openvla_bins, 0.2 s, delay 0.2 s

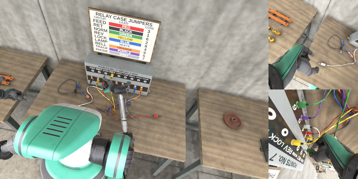R -226 -70 1291, -63 -68 38, -20 61 76, 2, tips 15 34 124, 16 57 126, 6 45 62, -10 43 56, -22 42 51. L -734 54 1149, 67 45 59, 47 36 -80, 28, tips 15 -17 124, 15 -76 125, 6 -43 74, -10 -40 66, -22 -39 59. Base. Camera 2055, 11 -59 -80

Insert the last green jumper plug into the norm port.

129 122 133 128 129 129 0 128 128 128 128 128 128 128 128 128 128 128 128 128 128 128 128 128 128 128 128 128 73 128 128 128 128 128 128 128 128 128 128 128 128 128 128 128 128 128 128
